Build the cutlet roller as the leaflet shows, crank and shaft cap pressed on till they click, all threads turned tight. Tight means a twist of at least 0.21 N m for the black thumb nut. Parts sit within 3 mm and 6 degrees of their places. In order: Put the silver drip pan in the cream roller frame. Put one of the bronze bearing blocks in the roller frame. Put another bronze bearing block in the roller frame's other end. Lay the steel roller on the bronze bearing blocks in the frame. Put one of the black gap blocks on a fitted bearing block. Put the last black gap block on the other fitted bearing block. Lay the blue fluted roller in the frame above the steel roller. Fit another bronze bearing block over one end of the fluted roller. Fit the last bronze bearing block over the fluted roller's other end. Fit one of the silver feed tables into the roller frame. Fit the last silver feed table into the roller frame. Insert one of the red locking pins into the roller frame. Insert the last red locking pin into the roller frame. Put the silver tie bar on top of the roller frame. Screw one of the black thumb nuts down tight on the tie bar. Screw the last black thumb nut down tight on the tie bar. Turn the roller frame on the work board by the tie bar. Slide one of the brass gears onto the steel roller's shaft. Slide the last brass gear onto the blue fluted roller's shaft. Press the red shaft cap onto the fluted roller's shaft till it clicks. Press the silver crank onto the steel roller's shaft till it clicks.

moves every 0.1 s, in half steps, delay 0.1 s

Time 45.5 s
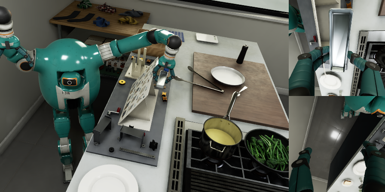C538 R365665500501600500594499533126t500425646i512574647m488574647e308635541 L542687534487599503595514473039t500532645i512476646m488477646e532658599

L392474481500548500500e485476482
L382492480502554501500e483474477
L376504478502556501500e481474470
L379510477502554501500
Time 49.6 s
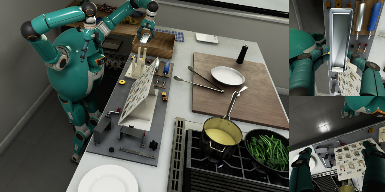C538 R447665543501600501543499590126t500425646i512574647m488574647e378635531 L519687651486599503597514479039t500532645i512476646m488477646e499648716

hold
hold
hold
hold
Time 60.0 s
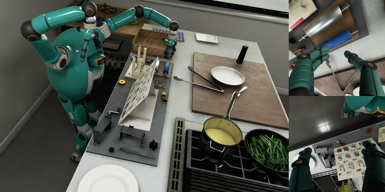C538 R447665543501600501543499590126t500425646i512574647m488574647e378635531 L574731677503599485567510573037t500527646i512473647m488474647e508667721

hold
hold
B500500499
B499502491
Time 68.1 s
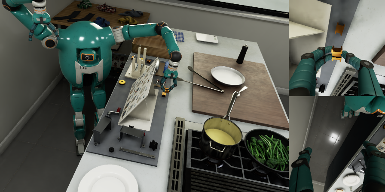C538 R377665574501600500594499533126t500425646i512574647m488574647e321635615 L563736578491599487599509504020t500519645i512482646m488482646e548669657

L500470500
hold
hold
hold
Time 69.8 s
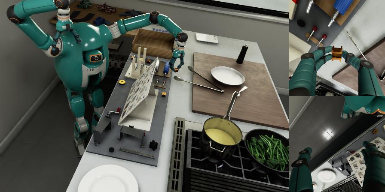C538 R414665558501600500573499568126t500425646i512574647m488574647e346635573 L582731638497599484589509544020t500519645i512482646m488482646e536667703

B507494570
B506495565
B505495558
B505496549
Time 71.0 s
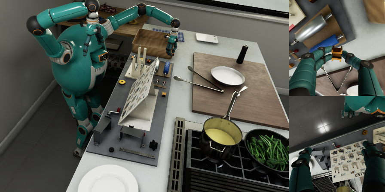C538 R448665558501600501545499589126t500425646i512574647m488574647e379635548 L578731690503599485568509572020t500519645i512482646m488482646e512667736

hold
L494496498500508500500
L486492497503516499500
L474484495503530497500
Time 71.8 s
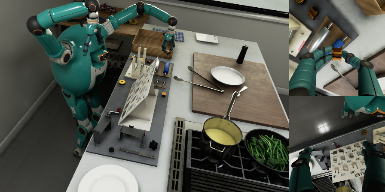C538 R448665558501600501545499589126t500425646i512574647m488574647e379635548 L569726689501599488590504543020t500519645i512482646m488482646e509666739

L447470489507566498500
L447470489507564498500
L447468487506564500500e489488507
L447468489504564501500e487484506
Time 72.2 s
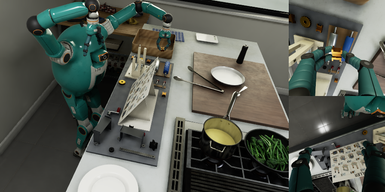C538 R448665558501600501545499589126t500425646i512574647m488574647e379635548 L557719686499600493600501495020t500519645i512482646m488482646e506664743

L447470489504564501500
L448470490504564501500
L448470490505564504500
L447468487504564506500
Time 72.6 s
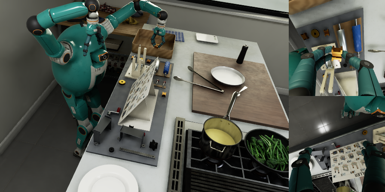C538 R448665558501600501545499589126t500425646i512574647m488574647e379635548 L545713684496600498586502449020t500519645i512482646m488482646e504662744

L447470487502564505500
L447470487502564505500
L447470489502564505500
L447470489502564507500
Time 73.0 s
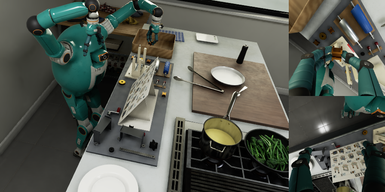C538 R448665558501600501545499589126t500425646i512574647m488574647e379635548 L534706681494600503552506415020t500519645i512482646m488482646e503660744

L449472488502564507500e498484493
L453482489501564509500e500488489
L460496492501562509500i500513496m500513495e501492492
L474514495501552509500
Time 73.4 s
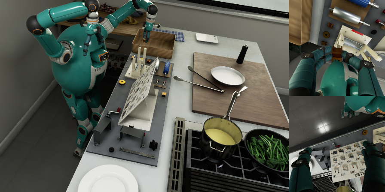C538 R448665558501600501545499589126t500425646i512574647m488574647e379635548 L523702679491599508506509401020t500519645i512482646m488482646e502658743

L482520496500540506500
L492524497500526504500
L498522499501514503500
L500514500499506502500
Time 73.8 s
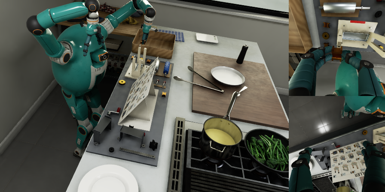C538 R448665558501600501545499589126t500425646i512574647m488574647e379635548 L520706679490599511479509403020t500519645i512482647m488482646e503658742

hold
L500500500
L500500500500500500500
hold
hold
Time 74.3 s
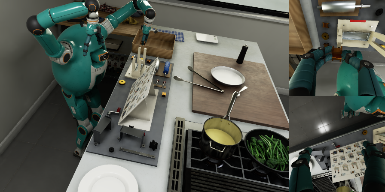C538 R448665558501600501545499589126t500425646i512574647m488574647e379635548 L520708679490599511477509403020t500519645i512482647m488482646e504659742

hold
L501502498
L501508498
L501518498499500497500
L501524498
L501524498
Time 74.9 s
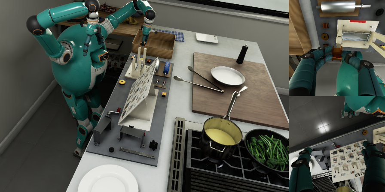C538 R448665558501600501545499589126t500425646i512574647m488574647e379635548 L520710678491599511477508403020t500519645i512482647m488482646e504660742

L501522498
L500520500
L500516500
L500522500
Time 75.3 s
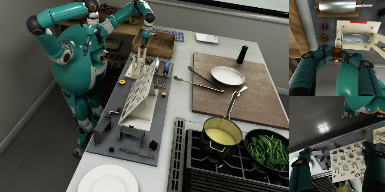C538 R448665558501600501545499589126t500425646i512574647m488574647e379635548 L520715678491599511477508403020t500519645i512482647m488482646e504661743

L500530500
L500542500
L500550500498502499500e503510503
L500556500e504510501
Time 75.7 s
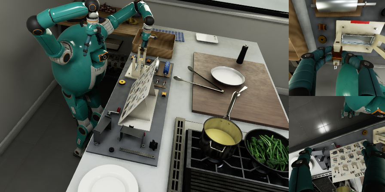C538 R448665558501600501545499589126t500425646i512574647m488574647e379635548 L520721678491599511478508403020t500519645i512482647m488482646e505663743

L500556500e507512498
L500552500e507510498
L500548500
L498536499
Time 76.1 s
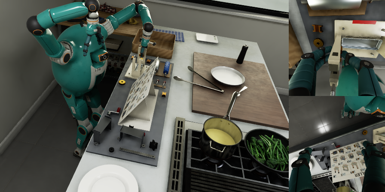C538 R448665558501600501545499589126t500425646i512574647m488574647e379635548 L521734678491599510477508403020t500519645i512482647m488482646e507665743

L498526499
L500516500
L500508500
hold
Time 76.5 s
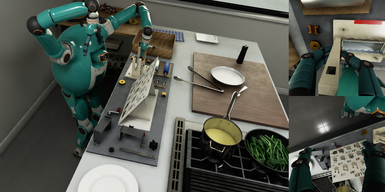C538 R448665558501600501545499589126t500425646i512574647m488574647e379635548 L520740678492599510477508403020t500519645i512482647m488482646e508667742

L500500500
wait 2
L500500500t500492497i500507498m500507498
Lt500501500i500501500m500501500
Lt500501500i500499500m500498500
Lt500502500i500497500m500497500
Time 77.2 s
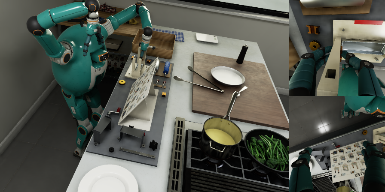C538 R448665558501600501545499589126t500425646i512574647m488574647e379635548 L521740678492599510477508403022t500520645i512482647m488482646e508667742

Lt500503500i500496500m500496500
Lt500504500i500494500m500495500
Li500496500
Lt500502500
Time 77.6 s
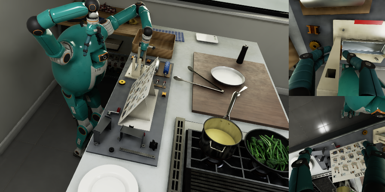C538 R448665558501600501545499589126t500425646i512574647m488574647e379635548 L520740678492599510477508403029t500524645i512477647m488478647e508667742

hold
Lt500501500
L500494500
L500482500
L500462500
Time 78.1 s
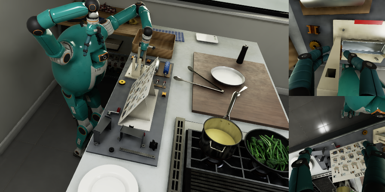C538 R448665558501600501545499589126t500425646i512574647m488574647e379635548 L520740678491599510477508403034t500526645i512475647m488475647e508667742

L500442500
L502428501
L502422501
L501422498
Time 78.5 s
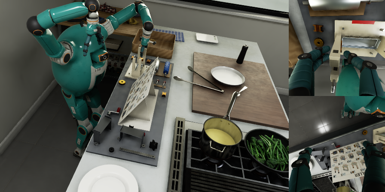C538 R448665558501600501545499589126t500425646i512574647m488574647e379635548 L520728678492599510477508403034t500526645i512475647m488475647e506664743

L501424498e492476493
L500436500502500501500e492476493
L500456500
L500478500
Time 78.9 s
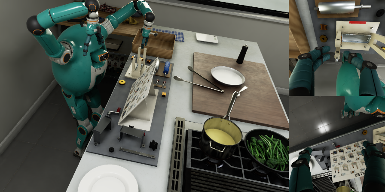C538 R448665558501600501545499589126t500425646i512574647m488574647e379635548 L520712678492599510477508403034t500526645i512475647m488475646e504660743

L502490501
hold
hold
hold
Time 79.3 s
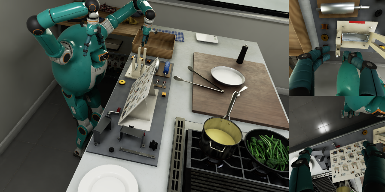C538 R448665558501600501545499589126t500425646i512574647m488574647e379635548 L521709678491599510477508403034t500526645i512475647m488475646e504659742

L500486500500498500500t500502500i500498500m500498500
L501468498500496500500
L500446500501488498500
L502432501499476497500
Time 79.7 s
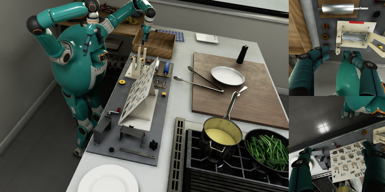C538 R448665558501600501545499589126t500425646i512574647m488574647e379635548 L521705678491599510479508403037t500528645i512474647m488474647e503658742

L504440506497462497500
L508464512497452497500
L516508521499444497500
L522550527499438497500
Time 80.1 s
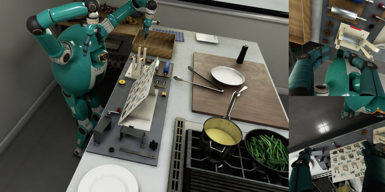C538 R448665558501600501545499589126t500425646i512574647m488574647e379635548 L522694679491599505509506401038t500528645i512473647m488473647e502656742

L524582532497436497500
L525600535497438497500
L527606538498438499500
L527608538498436499500
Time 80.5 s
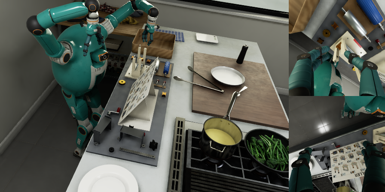C538 R448665558501600501545499589126t500425646i512574647m488574647e379635548 L527713686491600499554504416038t500528645i512473647m488473647e499663750

L527608536496436500500
L525604535496440500500
L522592532497446501500
L520580527497454501500
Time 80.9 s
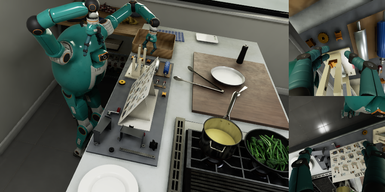C538 R448665558501600501545499589126t500425646i512574647m488574647e379635548 L533736694491599493586504449038t500528645i512473647m488473647e495670757

L515558518497466501500
L508534512500478500500
L504516508500490500500
L501506503
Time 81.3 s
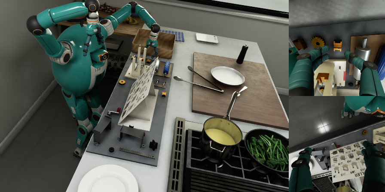C538 R448665558501600501545499589126t500425646i512574647m488574647e379635548 L536747697492599490595505470038t500528645i512473647m488473647e494673759

hold
L500500500500500500500
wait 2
L500504500
L500508500
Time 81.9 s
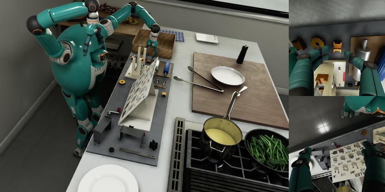C538 R448665558501600501545499589126t500425646i512574647m488574647e379635548 L536747698492599490595504470038t500528645i512473647m488473647e494673759

L500516500
L500520500
L500524500
L500526500
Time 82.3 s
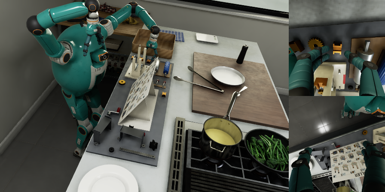C538 R448665558501600501545499589126t500425646i512574647m488574647e379635548 L536751698492599490595504470038t500528645i512473647m488473647e495673759

L500526500498498499500
L499522502
L499516502
L500510500
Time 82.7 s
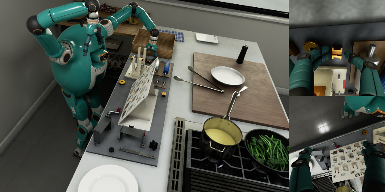C538 R448665558501600501545499589126t500425646i512574647m488574647e379635548 L536756698492599489596504471038t500528645i512473647m488473647e496674758

L503506499
hold
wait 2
Lt500495500i500506500m500505500
hold
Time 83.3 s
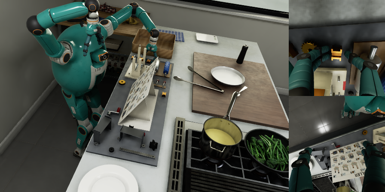C538 R448665558501600501545499589126t500425646i512574647m488574647e379635548 L537757698493599489596504471038t500528645i512473647m488473647e496674758

Lt500495500i500506500m500505500
Lt500495500i500506500m500505500
Lt500495500i500506500m500505500
Lt500495500i500501499m500505500
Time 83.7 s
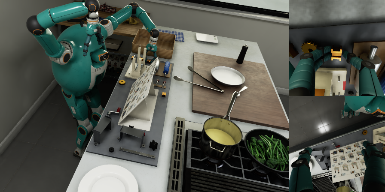C538 R448665558501600501545499589126t500425646i512574647m488574647e379635548 L537757698493599489596504471026t500522645i512480647m488479647e496674758

Lt500499500i500502499m500501500
Lt500493497i500507497m500505498
Lt500487494i500513496m500510496
Lt500483493i500515495m500513495
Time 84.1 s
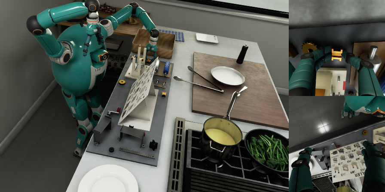C538 R448665558501600501545499589126t500425646i512574647m488574647e379635548 L537757698493599489596504471021t500520645i512482647m488481647e496674758

L500496500
L500490500
L501476498
L501458496
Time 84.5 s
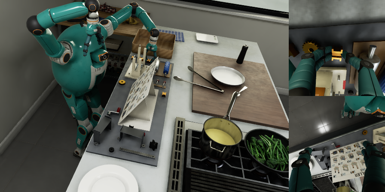C538 R448665558501600501545499589126t500425646i512574647m488574647e379635548 L537756698493599489596504471020t500519645i512482646m488482646e496674758

L509438488502502501500
L518424475502506501500
L527420455501516498500
L538422433501526498500
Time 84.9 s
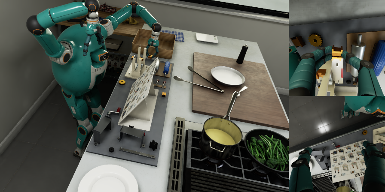C538 R448665558501600501545499589126t500425646i512574647m488574647e379635548 L539741694492599490595504468020t500519645i512482646m488482646e496672757

L542430415503538499500e559472426
L541438400503550499500
L531442394501558496500
L515444395501562498500
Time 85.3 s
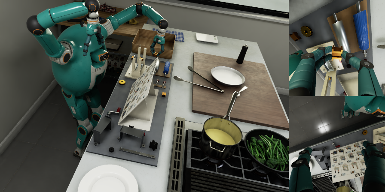C538 R448665558501600500545499589126t500425646i512574647m488574647e379635548 L548727675491599494580503440020t500519645i512482646m488482646e508667742

L496442401503564499500
L477440406502566501500
L455442415500568500500e512472428
L434450425499568502500e502470441
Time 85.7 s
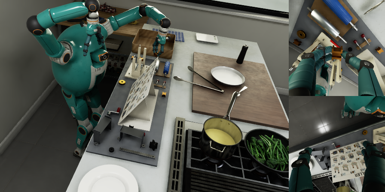C538 R448665558501600500545499589126t500425646i512574647m488574647e379635548 L545714654490599500542504409020t500519645i512482646m488482646e517663722

L413460434499564502500
L399478446500560504500
L396488458500552504500
L405496469500540504500
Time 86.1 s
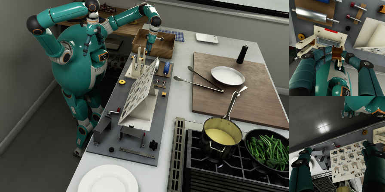C538 R448665558501600501545499589126t500425646i512574647m488574647e379635548 L526707641490599505495505400020t500519645i512482646m488482646e517658711

L426502481499528502500
L453506489499514502500
L474504495499506502500
L490502498
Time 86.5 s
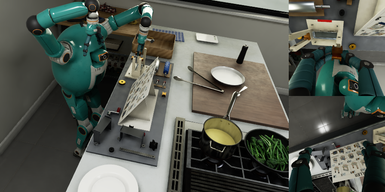C538 R448665558501600501545499589126t500425646i512574647m488574647e379635548 L512707637490599507478505403020t500519645i512482646m488482646e517656707

hold
L500500500
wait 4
L500502500500498500500
L500508500500496500500
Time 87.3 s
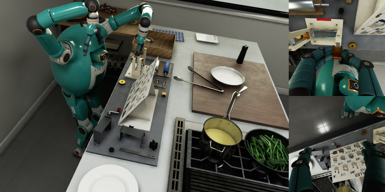C538 R448665558501600501545499589126t500425646i512574647m488574647e379635548 L511708637489599507477504403020t500519645i512482646m488482646e517656706

L500518500500496500500
L501524498500496500500
L503524499e501502503
L500522500
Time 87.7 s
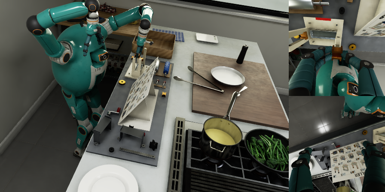C538 R448665558501600501545499589126t500425646i512574647m488574647e379635548 L511712636489599507480504402020t500519645i512482646m488482646e518658707

L498516499
L500516500
L500522500
L500532500
